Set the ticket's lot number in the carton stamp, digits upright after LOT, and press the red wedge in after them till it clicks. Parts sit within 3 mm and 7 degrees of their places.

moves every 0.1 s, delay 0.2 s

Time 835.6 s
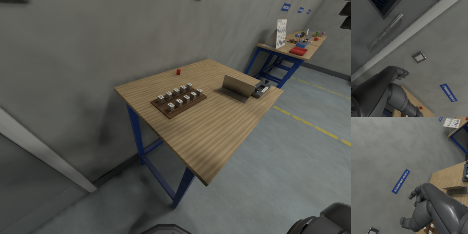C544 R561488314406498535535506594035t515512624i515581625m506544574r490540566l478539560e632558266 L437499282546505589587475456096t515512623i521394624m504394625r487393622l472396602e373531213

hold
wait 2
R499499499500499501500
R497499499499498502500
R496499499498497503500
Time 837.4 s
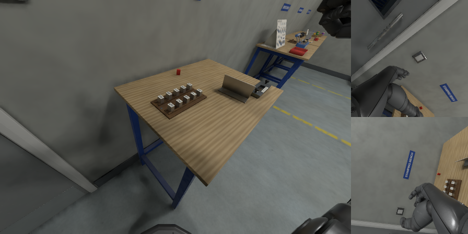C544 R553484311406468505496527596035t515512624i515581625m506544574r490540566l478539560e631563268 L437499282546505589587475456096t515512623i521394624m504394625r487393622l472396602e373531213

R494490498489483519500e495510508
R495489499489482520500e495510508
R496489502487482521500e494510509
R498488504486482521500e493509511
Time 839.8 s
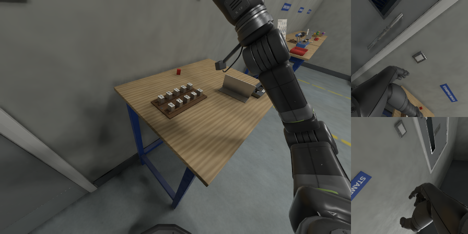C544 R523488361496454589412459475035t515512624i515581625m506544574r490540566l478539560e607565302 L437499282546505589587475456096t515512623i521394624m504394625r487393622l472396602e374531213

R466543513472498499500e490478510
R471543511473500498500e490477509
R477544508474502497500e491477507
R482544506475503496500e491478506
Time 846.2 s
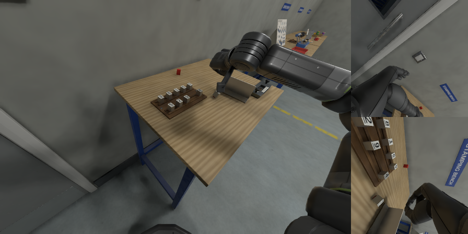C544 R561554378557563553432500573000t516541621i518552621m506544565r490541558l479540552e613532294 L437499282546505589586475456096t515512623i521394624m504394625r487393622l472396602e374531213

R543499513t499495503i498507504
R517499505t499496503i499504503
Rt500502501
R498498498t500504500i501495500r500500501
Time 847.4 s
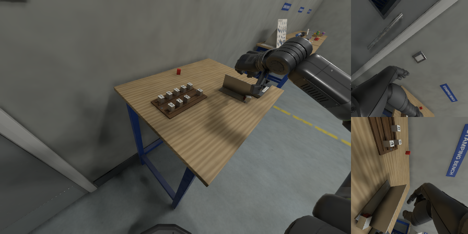C545 R585554380553561558427499568014t515527625i515567626m506544574r490541566l478539560e625544281 L437499282546505589586475456096t515512623i521394624m504394625r487393622l472396602e374531213

R525510463504474497500
R521523475505473497500
R515533489504476498500
R509536501503483499500
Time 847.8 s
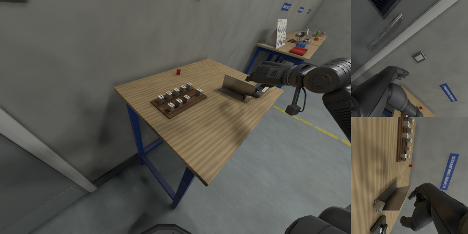C544 R594557367533556576409499540033t515514625i515580626m506544574r490541566l478539560e632561264 L437499282546505589586475456096t515512623i521394624m504394625r487393622l472396602e373531213

R504531505502491499500
R501523505
R500515503
R500508502
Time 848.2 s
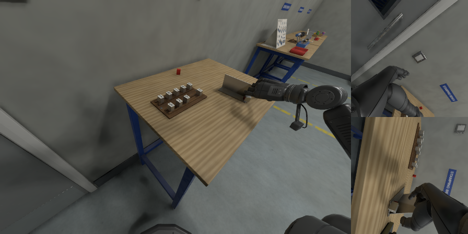C544 R596571367517553583402500521033t515514625i515580626m506544574r490541566l478539560e633570255 L437499282546505589587475456096t515512623i521394624m504394625r487393622l472396602e373531213

R500503500
hold
R499499499
hold
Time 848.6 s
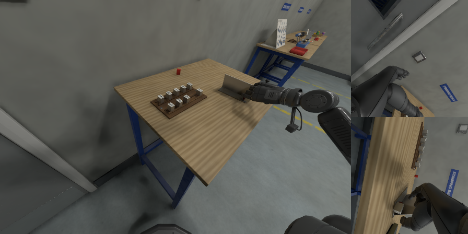C544 R597574368517553583402500521033t515514625i515580626m506544574r490541566l478539560e633570255 L437499282546505589587475456096t515512623i521394624m504394625r487393622l472396602e374531213

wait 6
R498498499
hold
hold
hold
R501506504t500503500i500496500
R502513509t500507499i500494499m500500499l501500499
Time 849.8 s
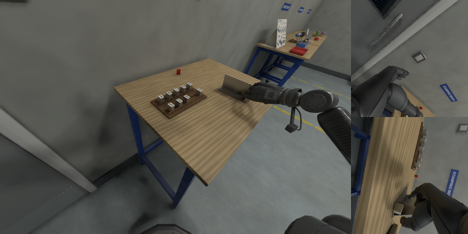C544 R596574368517553583402500521033t515514625i515580626m506544574r490541566l478539560e633570255 L437499282546505589587475456096t515512623i521394624m504394625r487393622l472396602e374531213

R502514510499500500500t500503500i500498500m500499500
R501511509t500505499i500495499
R500506505t500499500i500501500
R500504502
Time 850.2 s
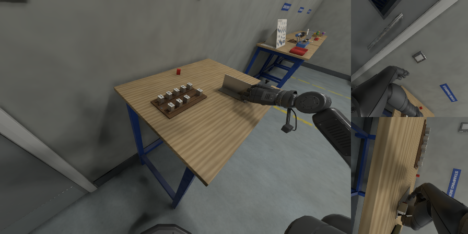C544 R597578371517553583402500521026t515519624i515575625m506544574r490541566l479539559e633568256 L437499282546505589587475456096t515512623i521394624m504394625r487393622l472396602e373531213

hold
hold
hold
Rt500504500i500496500
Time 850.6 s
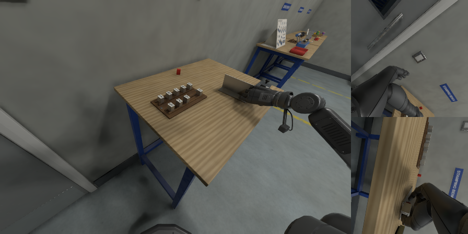C544 R597581372517553583402500521027t515518624i515576625m506543574r490541566l479539559e633568257 L437499282546505589587475456096t515512623i521394624m504394625r487393622l472396602e374531213

hold
Rt500504500i500496500
Rt500504500i500496500
Ri500496500m500501500
Rt500503500i500496500
Rt500503500i500496500
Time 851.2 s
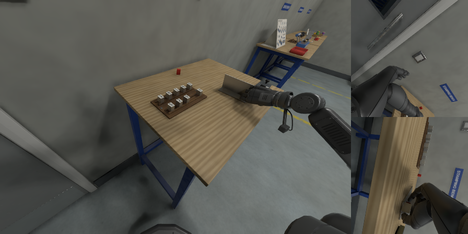C544 R597581372517553583402500521019t515523624i515571625m506543574r490541566l479539559e633568257 L437499282546505589587475456096t515512623i521394624m504394625r487393622l472396602e374531213

Rt500503500i500496500
Rt500504500i500496500
Ri500496499
Rt500511497i501489497m500500497r500500498l500500498
Rt501518495i502482494r500500497
Rt502519494i503482494m500500497l500500497
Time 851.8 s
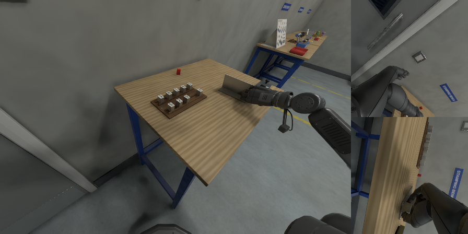C544 R597581372517553583402500521016t515525625i515567626m506544574r490541566l479539559e633568257 L437499282546505589587475456096t515512623i521394624m504394625r487393622l472396602e374531213

Rt502520494i503480494m500500497r500500497
Rm500500497r500500497l501500498
Rm500500497l501501498
Rm500500497r500500497l500501498
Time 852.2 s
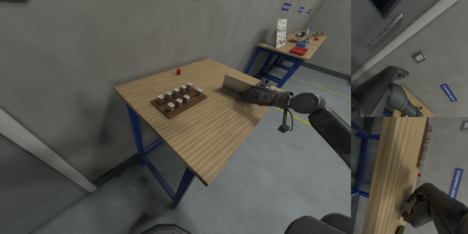C544 R597581372517553583402500521013t515527624i516566625m506544571r490540563l479539556e633568257 L437499282546505589587475456096t515512623i521394624m504394625r487393622l472396602e374531213

hold
R499497498m500500497r499500497l500500498
R499496497
R498494494m500500497r500501498l500501498
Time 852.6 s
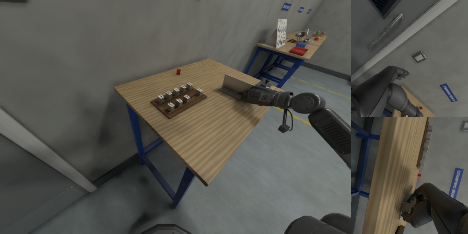C544 R597581372517553583402500521013t515527624i515566625m507544567r491540559l479540554e633568257 L437499282546505589587475456096t515512623i521394624m504394625r487393622l472396602e374531213

R497492489
R497489485
R497486483m500501499r499501499l500501499
R496484484496502502500
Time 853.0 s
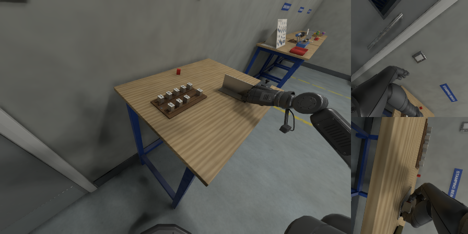C544 R597579370517553583402500521013t515527624i515566625m507544564r490541557l479541552e633568256 L437499282546505589587475456096t515512623i521394624m504394625r487393622l472396602e374531213

R496485487488505507500
R496486490481507511500r500502499
R497487492477507513500
R497487492476507513500
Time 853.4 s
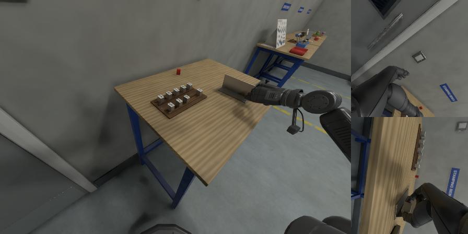C544 R596574364518559579403498524014t515527624i515566625m507545563r490542556l478542551e634568254 L437499282546505589587475456096t515512623i521394624m504394625r487393622l472396602e373531213

R497488492477508512500
R497488492477508512500
R498489492477508513500
R498490491477508513500
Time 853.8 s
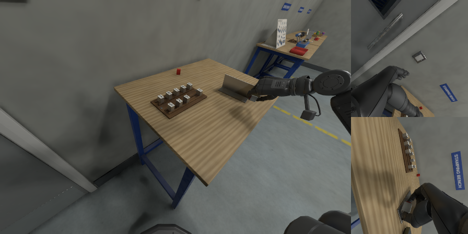C544 R594571360512584554407490536014t515527624i515566625m507545563r490543556l478542551e633561261 L437499282546505589587475456096t515512623i521394624m504394625r487393622l472396602e374531213

R497491491477508512500
R497494491477508512500
R497497491477508513500
R498503493478508513500
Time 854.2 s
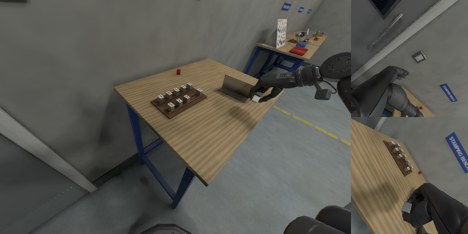C544 R593568356500597524414488549014t515527624i515566625m507545563r490543556l478542551e632556268 L437499282546505589587475456096t515512623i521394624m504394625r487393622l472396602e373531213

R500508497478508512500
R501512500477508512500
R501513501477507513500
R501515501478507512500
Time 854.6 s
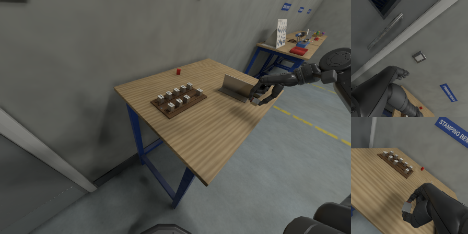C544 R592569353483598494422490562014t515527624i515566625m507545563r490543556l478542551e630552272 L437499282546505589587475456096t515512623i521394624m504394625r487393622l472396602e373531213

R502516501481507511500
R501516501487505507500
R500516500494503504500
R499512499
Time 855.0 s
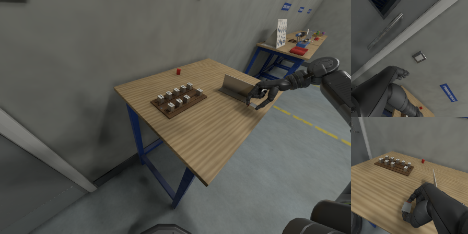C545 R592575352465588468430498571014t515527624i515566625m507545563r490543556l478542551e628550277 L437499282546505589587475456096t515512623i521394624m504394625r487393622l472396602e373531213

R500506498500500500500
hold
hold
hold
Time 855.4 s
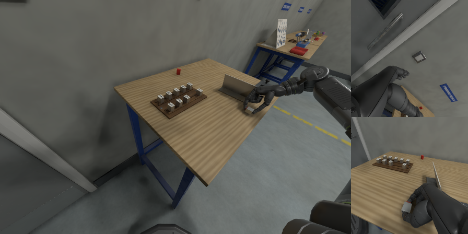C545 R592581352461585464431500573014t515527624i515566625m507545563r490543556l478542551e627550278 L437499282546505589587475456096t515512623i521394624m504394625r487393622l472396602e373531213

R499499499t501519494
R499500499
R499502499
R500502499
R500502499
R500501499
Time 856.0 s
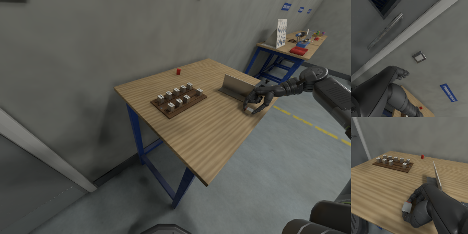C545 R592581352461585463431500573014t515527624i515566625m507545563r490543556l478542551e627550278 L437499282546505589587475456096t515512623i521394624m504394625r487393622l472396602e373531213

R499501499
hold
hold
R500500499t501510498i502490498
R500501499t500501500i500500501
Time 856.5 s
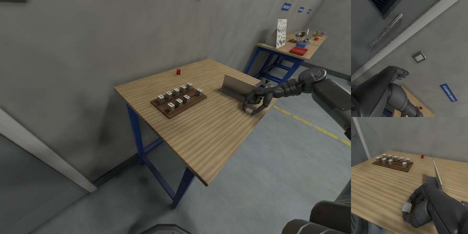C544 R592582353461585464431500573014t515527624i515566625m507545563r490543556l478542551e627550278 L437499282546505589587475456096t515512623i521394624m504394625r487393622l472396602e373531213

Rt500499500i500501500
R499499499t499498500i499501500
Rt500498500i500502499
R499496499t500497500i500503500
R499489499t500491500i500510500m500499504r500498504l501498502
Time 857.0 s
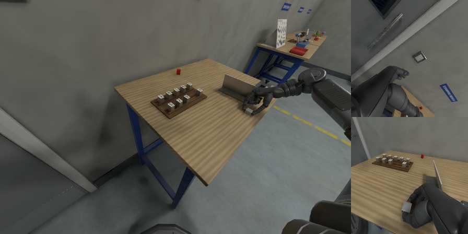C544 R592583353461585464431500573017t515525624i515568626m507545563r490543556l478542551e627550278 L437499282546505589587475456096t515512623i521394624m504394625r487393622l472396602e374531213

R499481498500501500500t500492500i500508500m500499506l500499503
R500477498500508501500t500495500m500500506r500498507l501498506
R501477497500516501500i500501500m500500506r500500504l500500504
R502481497501524502500m500500505r500500504l500499502
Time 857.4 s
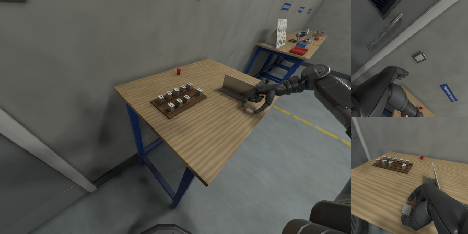C545 R592578353461585464432500574028t515517624i515577626m507544567r490541559l478541553e627550278 L437499282546505589587475456096t515512623i521394624m504394625r487393622l472396602e373531213

R501483496501528502500m500499504r500500502l500500502e511519470
R501484496500529503500r500500502e509521471
R500484497500530503500m500500501r500500502e507520474
R500485496500530503500l500500501e506517474
